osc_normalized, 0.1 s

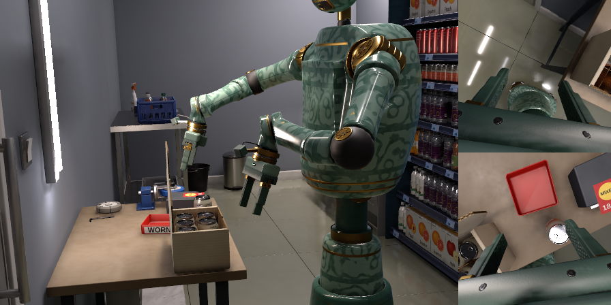R 459 -362 1037, 28 -8 -96, -34 -94 -2, 87. L 357 191 1025, 34 6 -94, 20 -98 1, 75. Base. Camera 651 1542 1417, -17 -97 -18, -98 18 -4

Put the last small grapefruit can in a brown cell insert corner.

[-0.069, -0.041, -0.109, 0.024, 0.071, 0.014, -0.58, 0.000, 0.000, 0.000, 0.000, 0.000, 0.000, -0.36, 0.000, 0.000, 0.000]
